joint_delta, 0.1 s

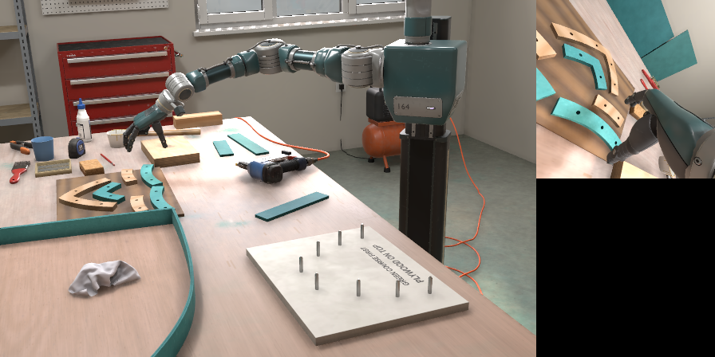R joints 83 109 -96 74 65 -44 22, 259 -809 119, -18 -24 -95, 69 -72 5, 96, tips 15 -11 123, 23 102 125, 6 105 125, -10 40 66, -21 39 60. Torso joints 642. Base. Camera 1893 429 684, -85 -42 -32, -43 90 -4

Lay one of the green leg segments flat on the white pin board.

R485476435477487565551480t500513501i500487500m500488500r500500500l500500500 B500500500
